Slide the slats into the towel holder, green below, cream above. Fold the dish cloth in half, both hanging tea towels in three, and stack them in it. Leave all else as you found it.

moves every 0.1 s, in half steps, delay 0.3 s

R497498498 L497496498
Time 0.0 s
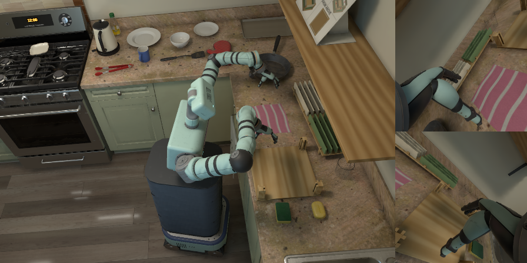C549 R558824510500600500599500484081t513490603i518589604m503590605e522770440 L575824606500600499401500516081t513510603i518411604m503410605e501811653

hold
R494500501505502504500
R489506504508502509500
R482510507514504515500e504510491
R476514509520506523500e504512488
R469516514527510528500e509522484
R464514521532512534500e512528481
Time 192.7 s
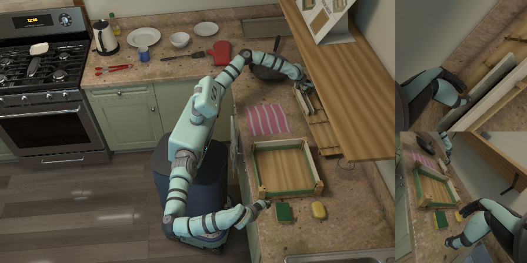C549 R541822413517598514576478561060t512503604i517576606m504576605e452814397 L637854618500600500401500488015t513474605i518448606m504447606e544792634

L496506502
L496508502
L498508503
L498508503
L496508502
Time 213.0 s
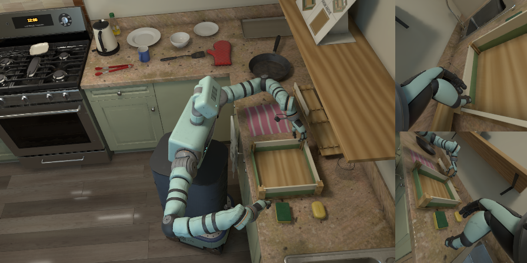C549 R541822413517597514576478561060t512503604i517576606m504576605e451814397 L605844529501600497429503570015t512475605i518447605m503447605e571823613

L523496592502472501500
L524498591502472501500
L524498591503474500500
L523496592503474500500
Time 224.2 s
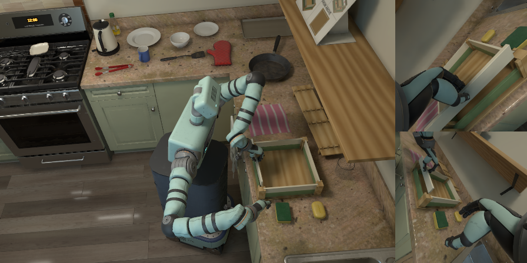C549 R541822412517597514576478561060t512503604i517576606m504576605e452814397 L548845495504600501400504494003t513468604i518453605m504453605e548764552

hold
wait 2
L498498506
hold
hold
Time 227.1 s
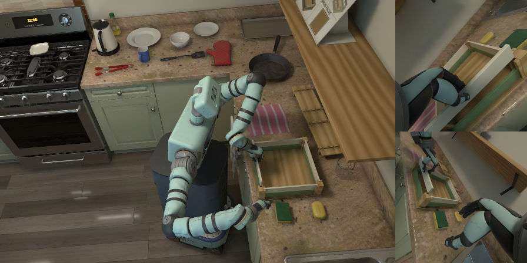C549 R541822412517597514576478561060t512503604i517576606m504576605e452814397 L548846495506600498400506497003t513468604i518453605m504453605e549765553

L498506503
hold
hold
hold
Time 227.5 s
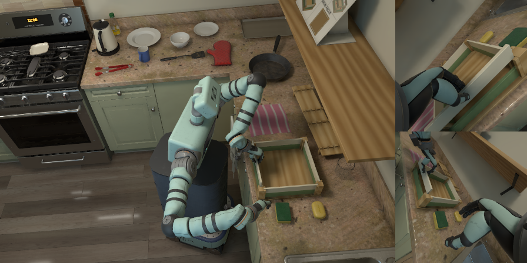C549 R541822412517597514576478561060t512503604i517576606m504576605e452814397 L548848495506600498400506497003t513468604i518453605m504453605e549766552

L500498503
L500504503
L499508502
L498508503
L498508503
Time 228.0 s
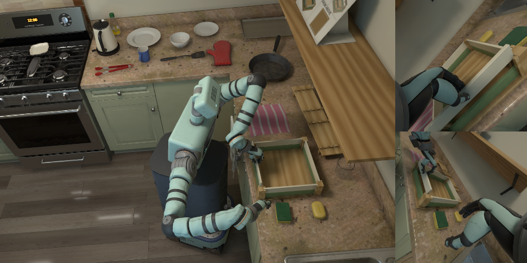C549 R541822412517597514576478561060t512503604i517576606m504576605e452814397 L548849495506600498400506497003t513468604i518453605m504453605e549766552

L498508503
L499508504
L499508504
L499508502
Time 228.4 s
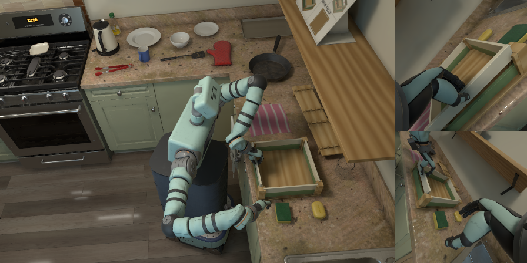C549 R541822412517597514576478561060t512503604i517576606m504576605e452814397 L548852495506600498400506497003t513468604i518453605m504453605e550767550

L499508502
L498508503
L498508503
L499508502
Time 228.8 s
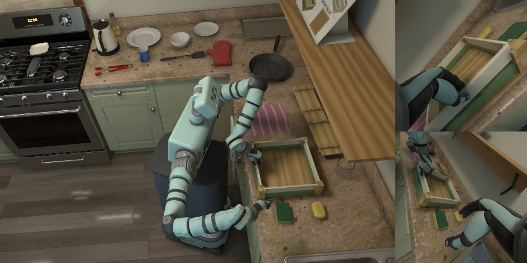C549 R541822412517597514576478561060t512503604i517576606m504576605e452814397 L548854495506600498400506497003t513468604i518453605m504453605e550768549

L500508503
L499504504
L498500503
hold
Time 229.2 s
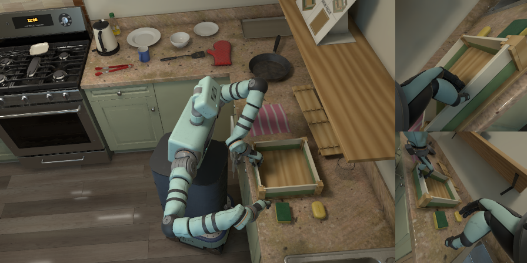C549 R541822412517597514576478561060t512503604i517576606m504576605e452814397 L548857495506600498400506497003t513468604i518453605m504453605e550770548

hold
Lt500492497i499505498m500504498
Lt500498499i500502499m500501499
Lt500501500i500499500m500499500
Lt500501500i500498500m500498500
Lt500501500i500498500m500498500
Lt500502500i500497500m500497500
Lt500503500
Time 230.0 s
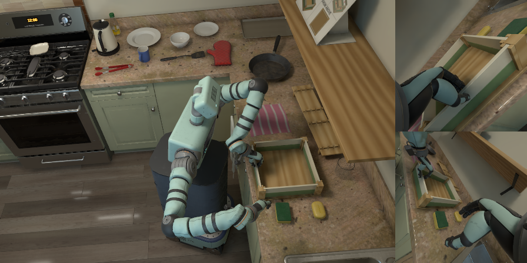C549 R541822412517597514576478561060t512503604i517576606m504576605e452814397 L548857495506600498400506497005t513470604i518452605m503452605e550770548

Li500498500m500497500
hold
Li500499500
Lt500501500
hold
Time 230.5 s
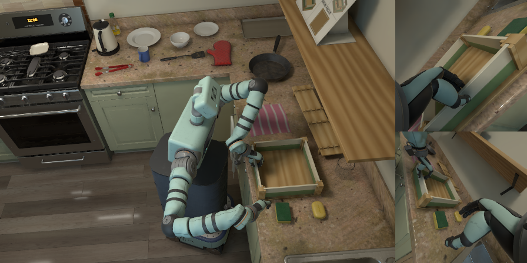C549 R541822412517597514576478561060t512503604i517576606m504576605e452814397 L548857495506600498400506497013t512473604i518448605m503448605e550770547

hold
R503498512500502500500t500505500i500498500m500497500 L499488502t500504500i500496500m500496500
R509500522499504502500t500506500i500496500m500495500 L499476502t500510500i500490500m500491500
R516502532497508500500m500495500 L499466504t500515500i500486500m500486500
R522504541497512500500t500502500i500496500m500496500 L499456504t500513500i500487500m500487500
R529506552499514502500t500504500i500499500m500499500 L502446507
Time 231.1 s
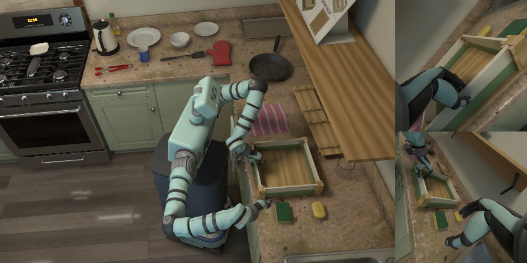C549 R542822414517598514577478560057t512506604i517575606m504574605e452814397 L548856495506600498400506497018t512476604i518445605m503445605e550770548

R535506559499516502500t501510500i500495500m500497500 L509440512500502500500
R543508570498520503500t500501500i501500500m500499500 L528452529500506500500
R548510579498522503500t500497500i500499500 L550468547502508501500
R552512584498522503500m500501500 L562484557502508501500e547520583
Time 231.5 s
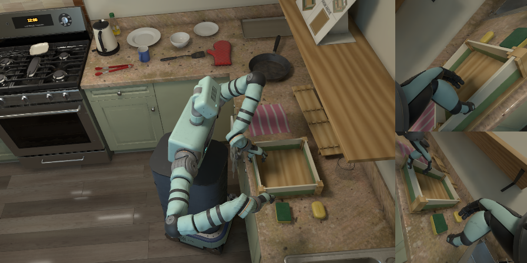C549 R548824423516598510582480553048t513510604i517571606m504570605e455813396 L549846495506600498400506497046t512490604i518431605m503431605e548765553

R551512586499522504500 L565496559502508501500
R549512585499524504500 L564500561502508501500
R549510582498524503500 L563498560502508501500
R547510580498522503500 L563498560500508500500
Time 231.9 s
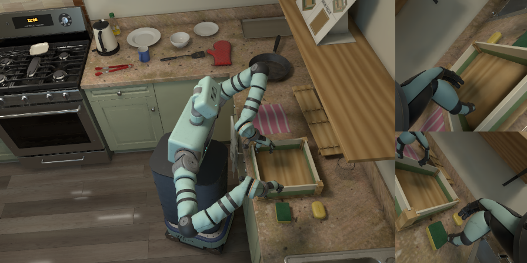C549 R559828439514599506591485539047t513510604i517569606m504569605e469814396 L560840505505600498400505503048t512490604i518431605m503430605e555764569

R549512582498522503500 L563498560500508500500
R550512583500524503500 L564500561502508501500
R550512583500524503500e595500554 L564500561502510501500
R549512582499524504500 L563498560500510500500
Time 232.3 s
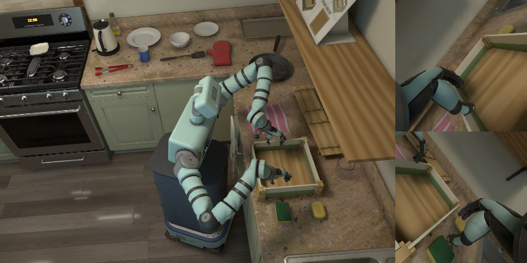C549 R570831457511599502597489523048t513510604i517569606m504570605e489814401 L575840518503600498401503510048t512490604i518431605m503430605e562772589

R549514582499524504500 L561498559500508500500
R549512582499522504500 L561498559502508501500
R547512580499522504500 L562498557502508501500
R548512579500524503500 L562498557500508500500
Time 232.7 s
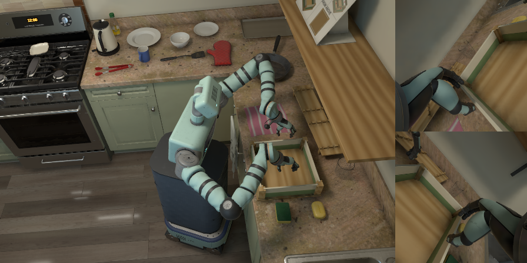C549 R580834472507600501599493507048t513510604i517569606m504570605e510812413 L588841530502600498401502516048t512490604i518431605m503430605e562781608

R548514576500524503500 L561498556500508500500
R543512570500520503500 L556498552502508501500
R536510562502518501500 L548496543503508500500
R528508549502516501500 L538496533501506498500
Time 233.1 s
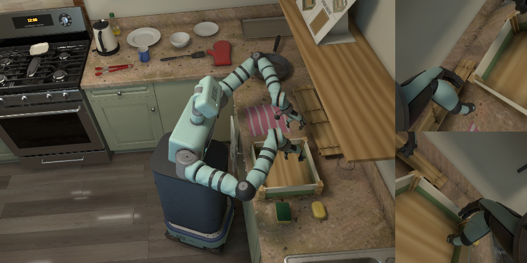C549 R591837490503600499599497490048t513509604i517569606m504570605e526808431 L603841543501600499403501523048t512490604i518431605m503430605e559787621

R521506538502512501500 L530496527500504500500
R516504529500508500500 L523496520500504500500
R512502521500506500500 L515496514
L505496506
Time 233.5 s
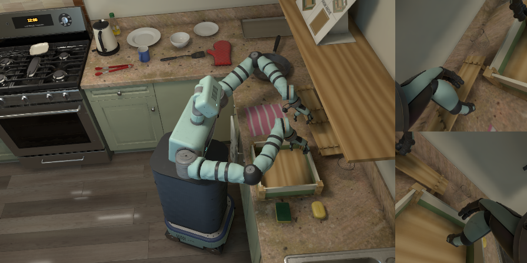C549 R600840504500600499597500475048t513509604i517569606m504570605e534806448 L614841553500600500404500528048t512490604i518431605m503430605e557791626

hold
R497496498 L497496498
hold
hold
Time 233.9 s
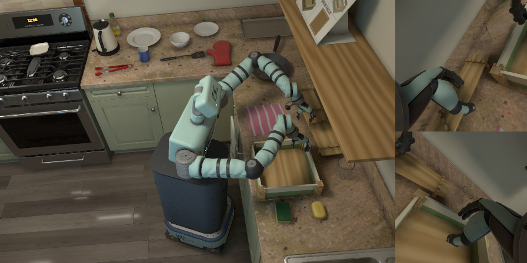C549 R603841509499600500596501471048t513509604i517569606m504570605e536806455 L618841557500600499405500530048t512490604i518431605m503430605e556792627

hold
L497496498
R498496499 L496496495
hold
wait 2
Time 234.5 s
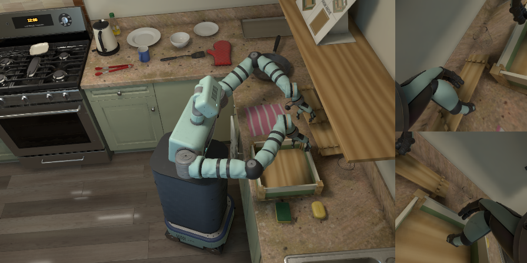C549 R603841509499600500596500471048t513509604i517569606m504570605e536806455 L618841557500600500405500530048t512490604i518431605m503430605e556792627

B498500504
B494500515
L494496501 B488500530
B481499545
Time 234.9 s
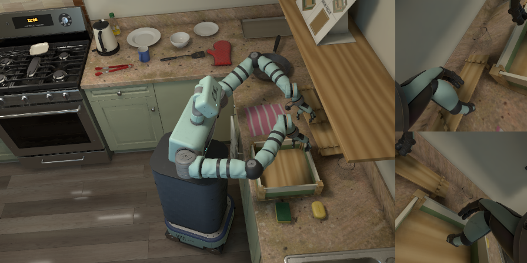C549 R603841509499600500596500471048t513509604i517569606m504570605e536806456 L618841556500600500405500530048t512490604i518431605m503430605e556792627

B476498556
B474498564
B473499567
B473499565
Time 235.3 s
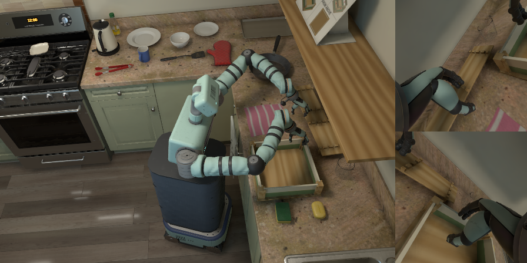C549 R602842519499600500597501477048t513509604i517569606m504570605e538806464 L614842567500600500403500524048t512490604i518431605m503430605e543792637

B475498560
B479498551
B484499538
B491500522
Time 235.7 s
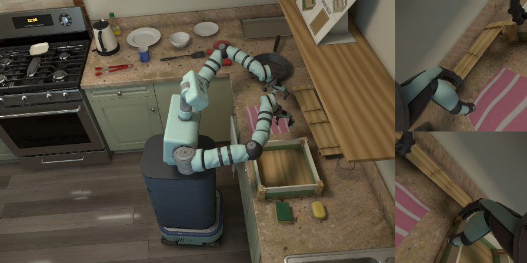C549 R588841553500600499600500499048t513509604i517569606m504570605e539806482 L588841602500600499400500502048t512490604i518431605m503430605e509792653

hold
hold
hold
hold
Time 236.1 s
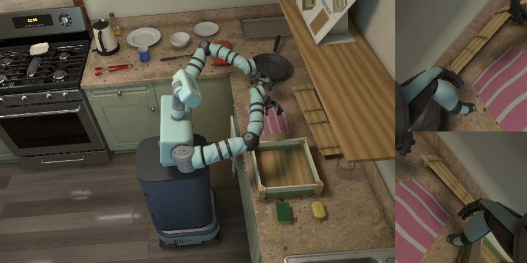C549 R577841569500600499599500511048t513509604i517569606m504570605e537806493 L572841618500600499401500490048t512490604i518431605m503430605e488792659

hold
hold
R497496498
hold
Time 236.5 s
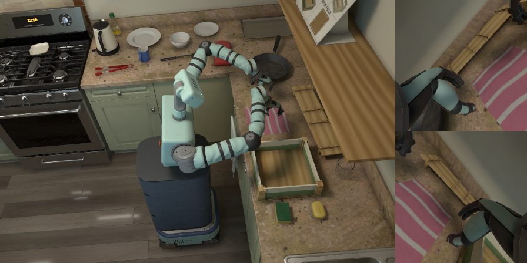C549 R579841569499600500599501511048t513509604i517569606m504570605e537806494 L573842618500600500401500490048t512490604i518431605m503430605e488792659

hold
hold
R497504498 L497502498
R497512498 L497512498
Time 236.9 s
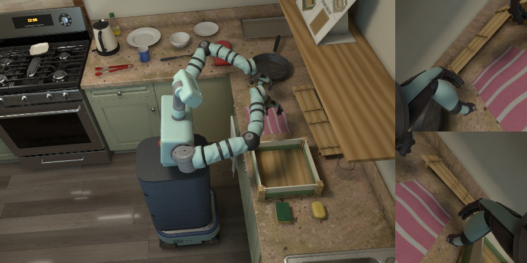C549 R578841569500600499599500511048t513509604i517569606m504570605e537806494 L573841618500600500401500490048t512490604i518431605m503430605e488792659

R497522498 L497522498
R498530496 L500530497
R498540496 L500538497
R500548497 L500546497
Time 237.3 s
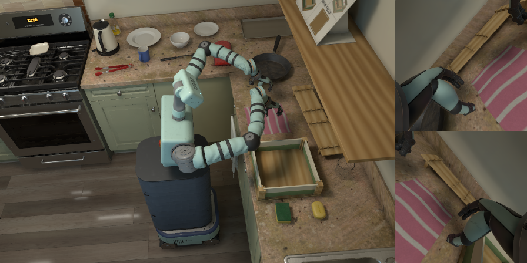C549 R578842569500600500599500511048t513509604i517569606m504570605e538807493 L573842618500600500401500490048t512490604i518431605m503430605e488793659

R498556496500502500500 L498556499
R498560496 L498560499
R500558497501500498500 L498556496
R497552498 L498550496
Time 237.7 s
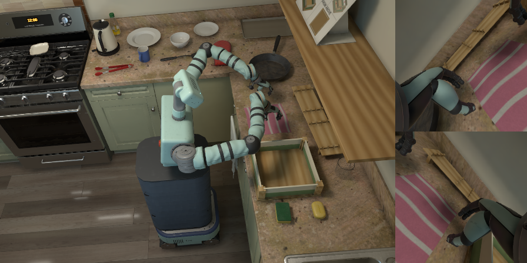C549 R578852569500600499599500511048t513509604i517569606m504570605e538812493 L573852618500600500401500490048t512490604i518431605m503430605e490796660

R497542498 L498540499
R498532496 L498532499
R498524496500502500500 L498524499
R497516498 L498514499
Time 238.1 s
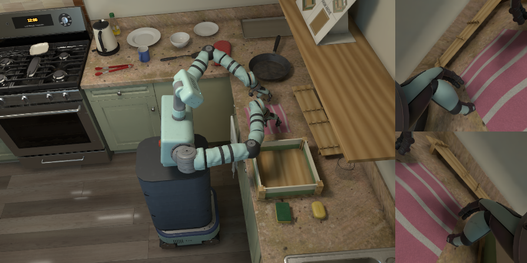C549 R578866569500600500599500511048t513509604i517569606m504570605e539820492 L573866618500600500401500490048t512490604i518431605m503430605e492801660

L497506498
hold
hold
hold
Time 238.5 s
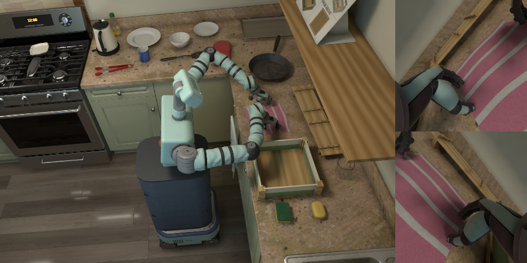C549 R578872569500600500600500510048t513509604i517569606m504570605e538824493 L573872619500600499401500490048t512490604i518431605m503430605e493804660

R500498497 L498498499
R500500497 L498500499
L500502497
R497498498 L498502496
R497498498 L497500498
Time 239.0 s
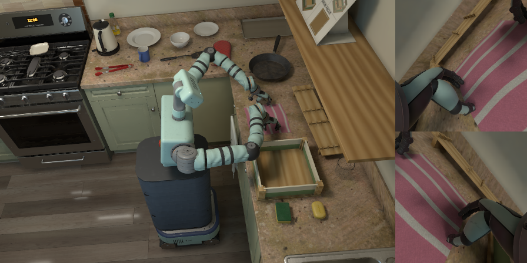C549 R578872569500600500600500510048t513509604i517569606m504570605e538824493 L573873619500600500401500490048t512490604i518431605m503430605e494804660

R497500498 L497500498
L498502499
R498500499 L498504499
hold
